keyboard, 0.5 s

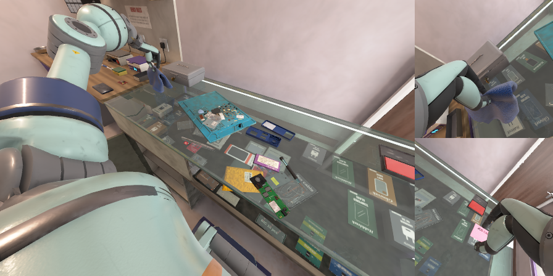R 494 199 25, -1 100 -1, 60 1 80, 21, tips 15 21 125, 15 72 126, 6 43 74, -10 41 66. L -281 276 784, -9 99 10, -62 2 -78, 0, tips 16 -37 124, 16 -55 124, 7 -45 62, -10 -43 56. Camera 413, -1 72 69, 100 1 0

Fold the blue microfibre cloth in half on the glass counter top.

L> d2 r1 w2
